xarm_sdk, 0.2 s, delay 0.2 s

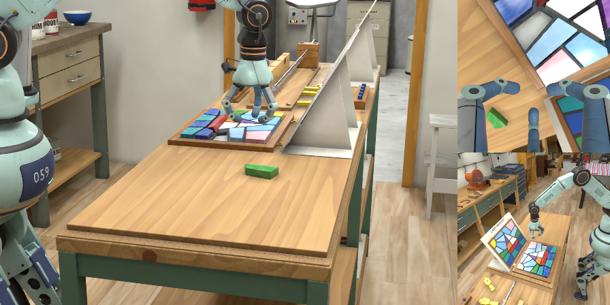R 508 227 87, -1 0 -100, 88 48 0, 46, tips 0 -32 135, 26 15 132, -26 15 132. Base. Camera 855 -1368 519, -23 93 -30, 97 25 0
arm.set_servo_cartesian([508.5, 227.1, 86.5, -179.7, -0.4, 118.8])
arm.set_gripper_position(276)
arm.move_thumb(0.0, -32.5, 134.8)
arm.move_index(26.3, 15.0, 132.4)
arm.move_middle(-26.3, 15.1, 132.0)
base.move(0.0, 0.0, 0.0)

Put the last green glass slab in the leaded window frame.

arm.set_servo_cartesian([551.1, 121.3, 77.3, -180.0, 0.1, 133.7])
arm.set_gripper_position(282)
arm.move_thumb(0.0, -32.2, 132.8)
arm.move_index(27.2, 16.5, 132.6)
arm.move_middle(-26.7, 15.8, 132.3)
